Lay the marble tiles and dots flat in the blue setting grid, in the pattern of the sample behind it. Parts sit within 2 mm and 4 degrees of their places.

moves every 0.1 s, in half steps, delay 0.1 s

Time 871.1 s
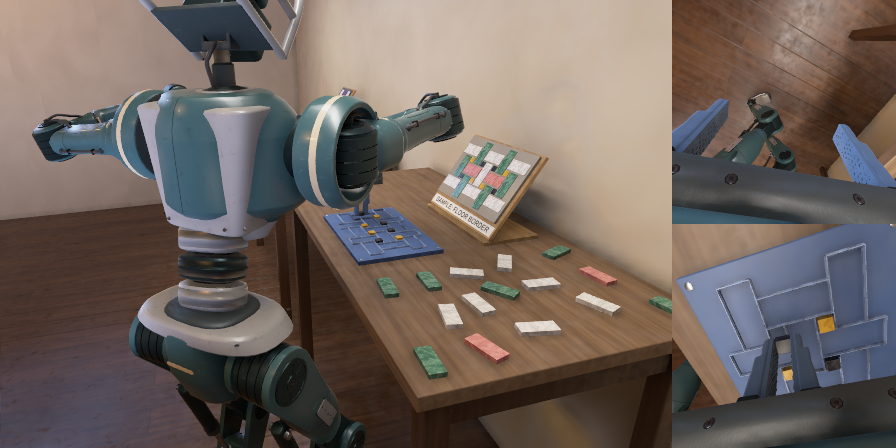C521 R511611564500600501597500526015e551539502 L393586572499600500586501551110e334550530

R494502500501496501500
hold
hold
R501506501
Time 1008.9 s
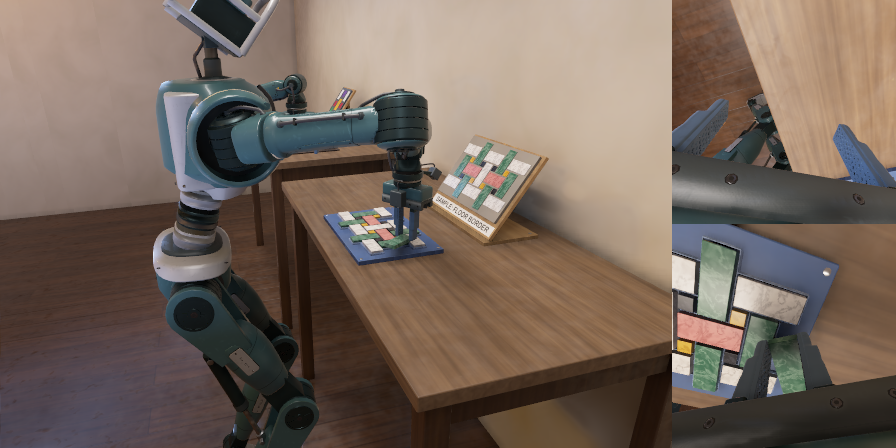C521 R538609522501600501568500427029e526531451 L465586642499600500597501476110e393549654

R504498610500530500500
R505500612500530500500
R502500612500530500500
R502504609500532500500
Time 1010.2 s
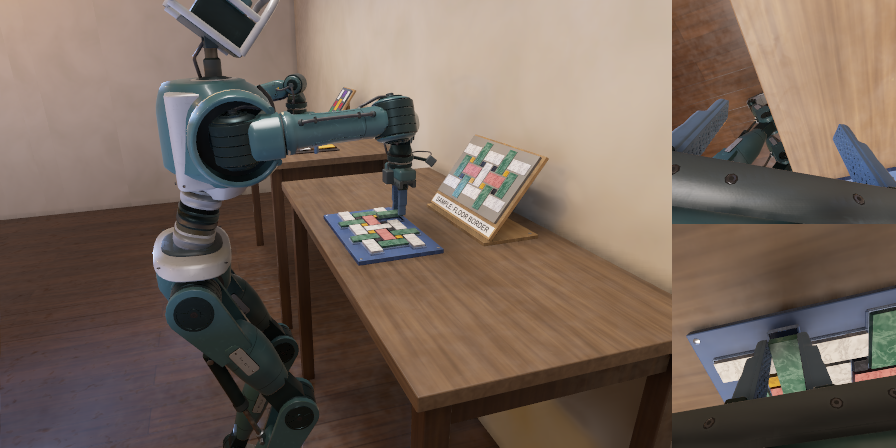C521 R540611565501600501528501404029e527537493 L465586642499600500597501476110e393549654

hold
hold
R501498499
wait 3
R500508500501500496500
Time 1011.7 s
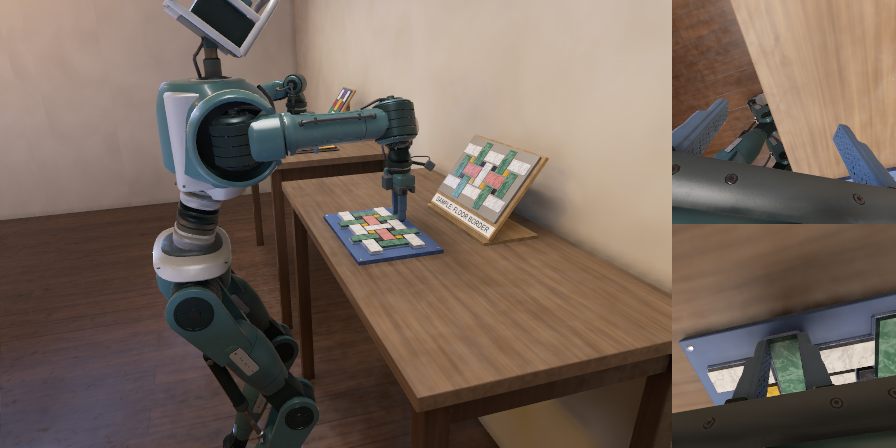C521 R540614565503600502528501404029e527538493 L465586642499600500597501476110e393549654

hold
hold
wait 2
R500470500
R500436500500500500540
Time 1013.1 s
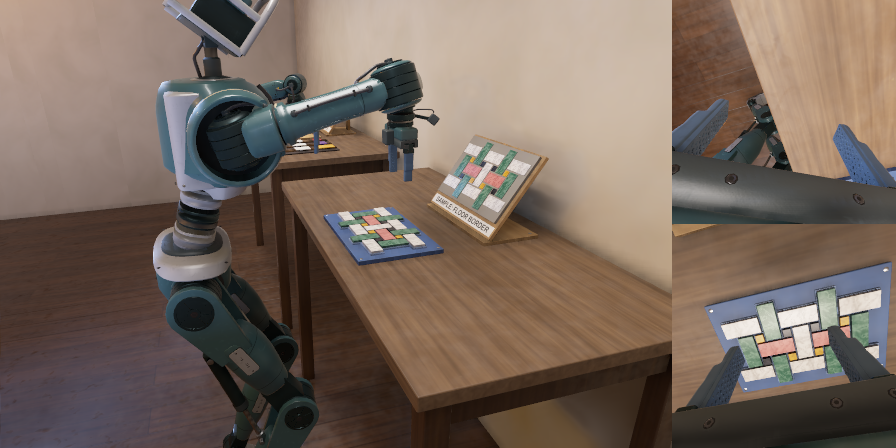C521 R538580555502600502528501404097e526518479 L465586642499600500597501476110e393548654

R498486477
R499494487499500501500
R499500496
hold
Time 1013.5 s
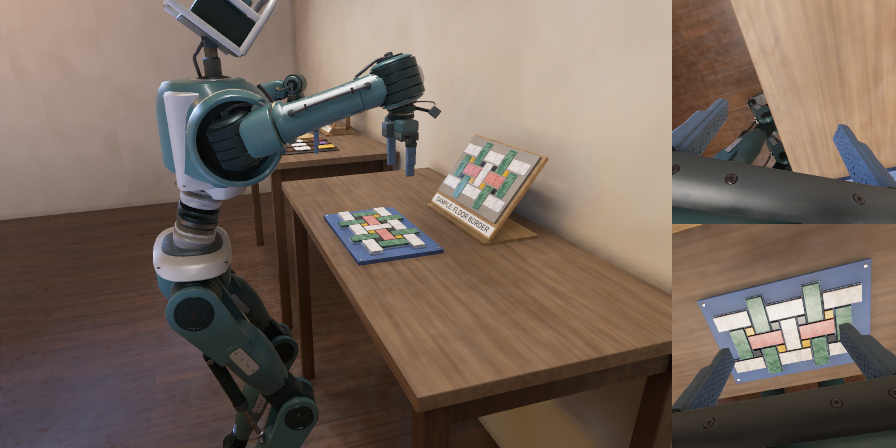C521 R538577550501600501528501404110e526517476 L465586642499600500597501476110e393548654

hold
hold
hold
hold
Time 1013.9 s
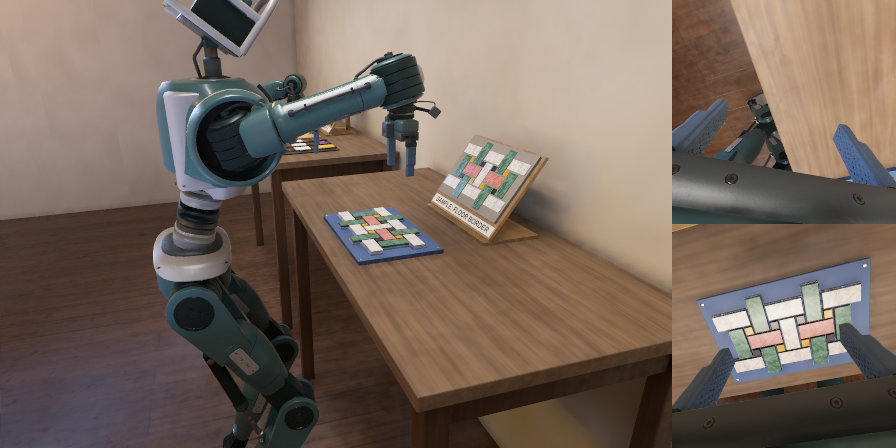C521 R538577550501600501528501404110e526517476 L465586642499600500597501476110e393548654

hold
hold
hold
hold
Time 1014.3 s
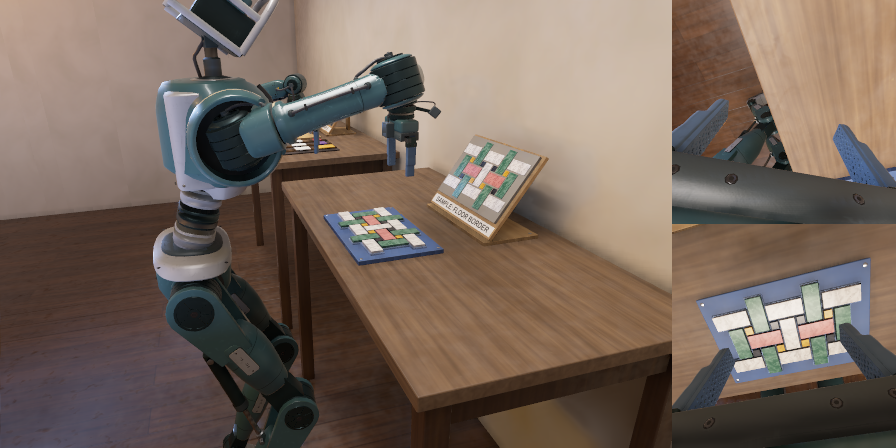C521 R538577550501600501528501404110e526517476 L465586642499600500597501476110e393548654

done
